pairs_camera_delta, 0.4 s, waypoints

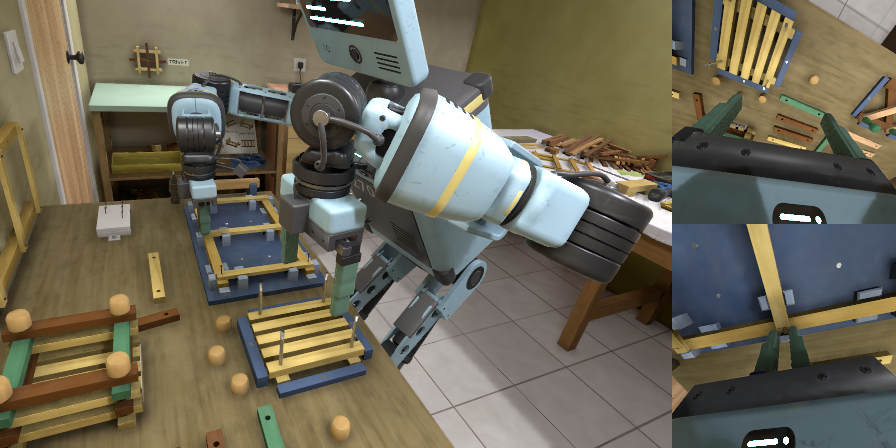R -292 4 910, -8 87 49, 41 48 -78, 15. L -30 67 515, -11 89 45, 56 43 -71, 110. Base. Camera 505, 11 -89 -45

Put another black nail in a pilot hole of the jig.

R: position x=-17 y=-33 z=-6 rotation rx=-0.5 ry=-0.2 rz=+0.3 | L: position x=+0 y=+0 z=-1 rotation rx=+0.2 ry=+0.2 rz=-0.2 | base forward=+0 left=+0 turn_left=+0.0
